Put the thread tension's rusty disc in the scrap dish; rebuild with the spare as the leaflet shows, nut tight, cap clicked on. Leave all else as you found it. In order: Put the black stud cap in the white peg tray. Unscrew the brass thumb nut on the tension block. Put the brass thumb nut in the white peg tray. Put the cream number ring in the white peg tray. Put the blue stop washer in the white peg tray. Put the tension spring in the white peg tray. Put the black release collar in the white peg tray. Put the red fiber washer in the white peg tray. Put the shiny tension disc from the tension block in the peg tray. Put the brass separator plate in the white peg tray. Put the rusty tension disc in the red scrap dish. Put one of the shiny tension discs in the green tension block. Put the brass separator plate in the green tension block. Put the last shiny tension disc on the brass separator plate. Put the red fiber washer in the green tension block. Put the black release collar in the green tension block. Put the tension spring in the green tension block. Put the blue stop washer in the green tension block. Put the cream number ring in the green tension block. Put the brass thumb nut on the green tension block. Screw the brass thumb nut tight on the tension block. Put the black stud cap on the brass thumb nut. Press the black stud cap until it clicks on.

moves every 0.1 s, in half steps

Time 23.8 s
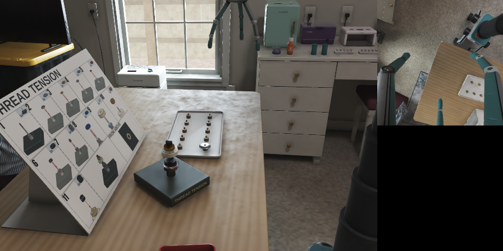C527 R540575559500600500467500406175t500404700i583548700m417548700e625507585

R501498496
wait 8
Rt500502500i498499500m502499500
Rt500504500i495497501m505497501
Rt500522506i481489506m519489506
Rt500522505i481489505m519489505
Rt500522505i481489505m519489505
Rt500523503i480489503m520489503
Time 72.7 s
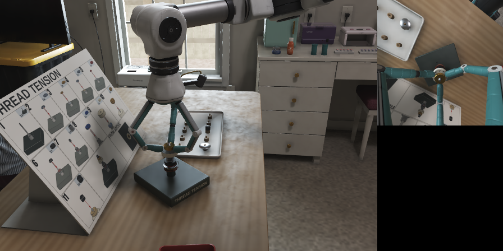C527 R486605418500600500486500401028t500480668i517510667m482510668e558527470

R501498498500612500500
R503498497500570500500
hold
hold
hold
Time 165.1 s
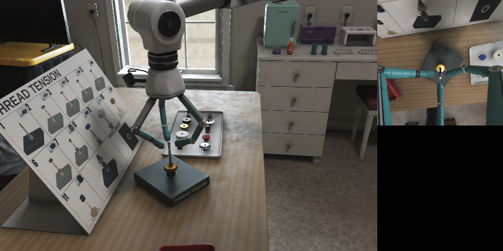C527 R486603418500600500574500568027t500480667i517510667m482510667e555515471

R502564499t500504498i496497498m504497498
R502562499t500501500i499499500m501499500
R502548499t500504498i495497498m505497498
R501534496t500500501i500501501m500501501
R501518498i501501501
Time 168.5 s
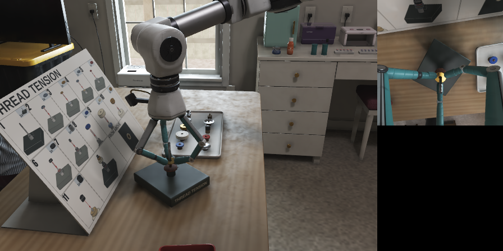C527 R486613418500600500574500568019t500485666i515508666m486508667e555521470

R502436499m504498498
R502418499
R504414501
R510424525
R519446553
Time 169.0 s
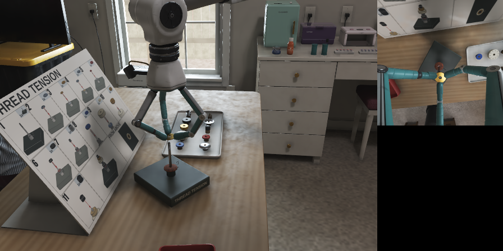C527 R486598419500600500573500568019t500485666i515508666m486507667e556514473

R528476582
R534502600500498500500
R537518611
R539524613500496500500
R539526613
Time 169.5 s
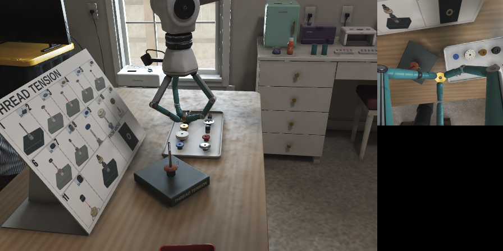C527 R494599443500600500573500569019t500485666i515508666m486507667e569512486

R539524611
R539524613502498499500
R539524613
R539526613502496501500
R539526613
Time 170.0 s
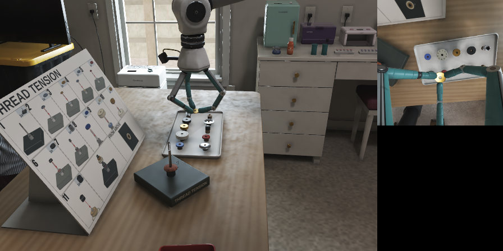C527 R502605468500600500571500570019t500485666i515508666m486507667e583513495

R539524613e557500527
R539524611500498500500e552498524
R537524611
R537526611500496500500
R535534604
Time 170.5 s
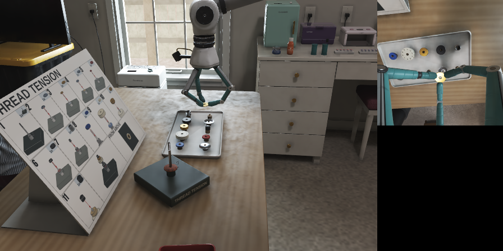C527 R510611493500600500570500572019t500485666i515508666m486507667e595513500

R532542591
R525550564502498501500
R515552539
R508544517502498501500
R503530505
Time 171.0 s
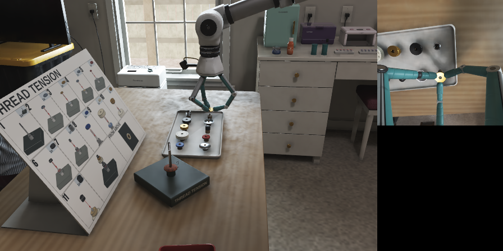C527 R513621504500600500569500573019t500485666i515508666m486507667e598517500

R502514499
hold
hold
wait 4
R501502496
R501506496
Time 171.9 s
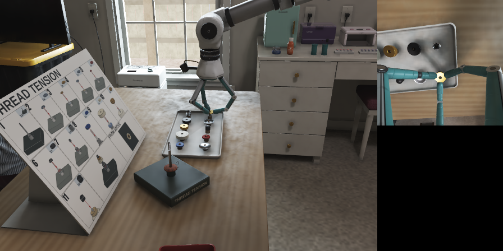C527 R514623504500600500569500573019t500485666i515508666m486507667e597518500

R501510496
R502510499
R502508499
hold
R501502496
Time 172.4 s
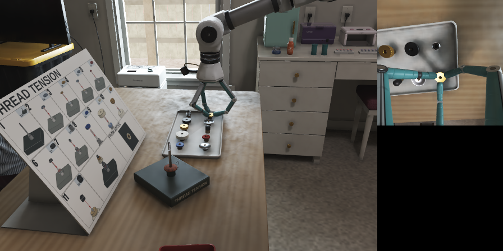C527 R514626505500600500569500573019t500485666i515508666m486507667e597520500

hold
R501498496
Rt500500501
hold
hold
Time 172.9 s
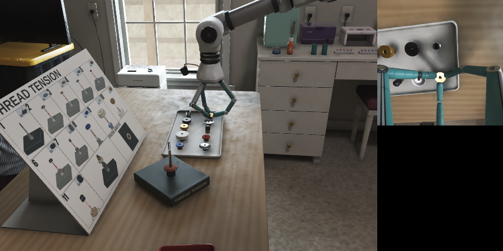C527 R514626504500600500569500573019t500485666i515508666m486507667e597520500

Ri498499499m502499499
Rt500500499i499500500m500501500
Rt500499499i501501500m499501500
Rt500498500i502501500m498501500
Rt500497500i503502500m498501500
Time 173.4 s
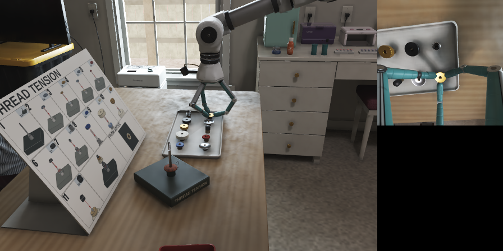C527 R514626504500600500569500573022t500484666i516509667m485508667e597520500

Rt500497500i503502500m497501500
Rt500492500i506503500m494504500
Rt500493501
Rt500494502i503502501m496503501
hold
R502494499
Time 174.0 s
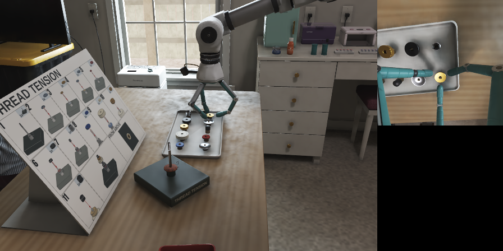C527 R514626504500600500569500573038t500475667i522513667m478512667e597520500

R502488499
R501476498
R501466496
R499454487
R493444471
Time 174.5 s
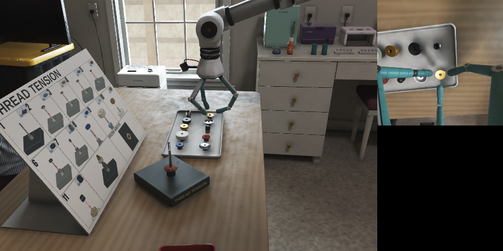C527 R514622504500600500569500573038t500474668i522513668m478512668e598518500

R483440446
R474446417500502500500
R468454394
R466462386e460492486
R466464384500504500500e451488483
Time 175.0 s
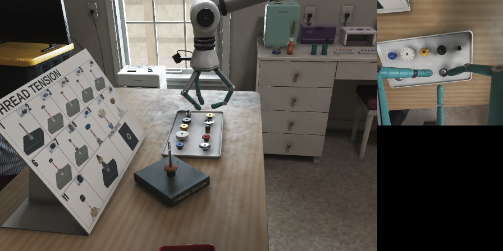C527 R508611487499600500569500572038t500474668i522513668m478512668e594514500

R465466381e446494478
R465466381e444496475
R465466381498502499500
R466466384
R464466383500504500500
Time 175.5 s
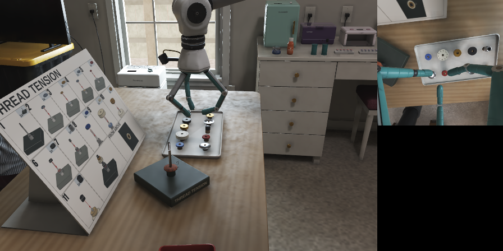C527 R500604462500600500571500571038t500474668i522513668m478512668e581513494

R464466383
R465466381
R465466381500502500500
R464466383
R466468386500504500500
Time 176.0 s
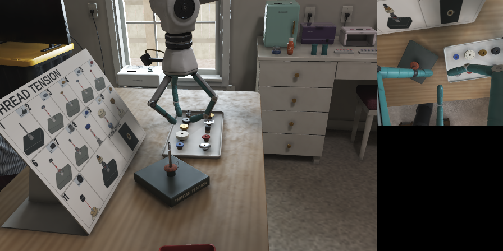C527 R493598440500600500572500569038t500474668i522513668m478512668e567512484

R467474390
R471488404
R480506427500502500500
R488520451
R496524476
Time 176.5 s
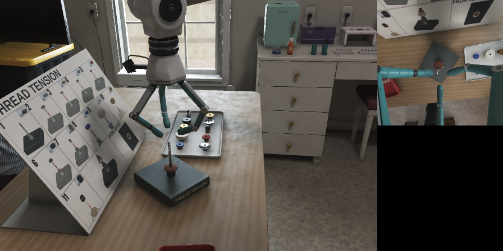C527 R486596419500600501573499568038t500474668i522513668m478512668e556513473

R501518490
hold
hold
hold
R501498498
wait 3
